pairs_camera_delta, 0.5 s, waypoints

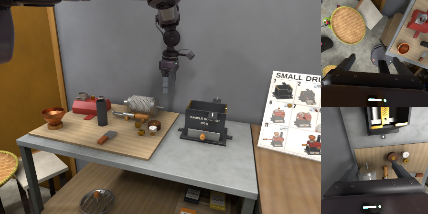R 39 -85 967, -2 93 36, -32 33 -89, 100. L -664 -254 865, -2 93 36, 100 4 -4, 110. Base. Camera 439, 2 -93 -36

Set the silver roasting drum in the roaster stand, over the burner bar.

R: position x=-128 y=+10 z=+98 rotation rx=+0.0 ry=+0.2 rz=-0.4 grip=+1 | L: position x=-1 y=+0 z=+0 rotation rx=+0.0 ry=+0.0 rz=-0.1 | base forward=+0 left=+0 turn_left=+0.0
